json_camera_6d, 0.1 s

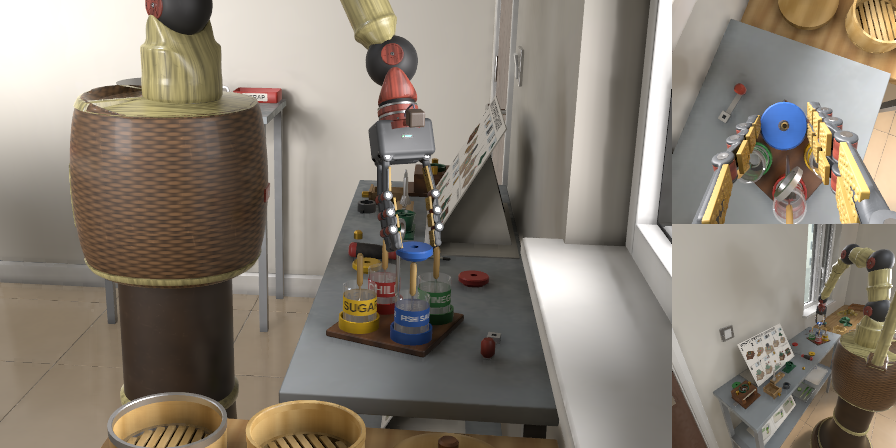R 119 18 1426, 11 98 -13, -96 8 -27, 54. Camera 603, 1 -96 -29
{"arm": {"position": [0.119, 0.018, 1.426], "rotation": [0.254, -0.155, -0.955, -0.960, 0.077, -0.268], "gripper": 0.054}}

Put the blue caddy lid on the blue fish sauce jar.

{"arm": {"position": [0.119, 0.024, 1.429], "rotation": [0.253, -0.155, -0.955, -0.961, 0.076, -0.267], "gripper": 0.044}}
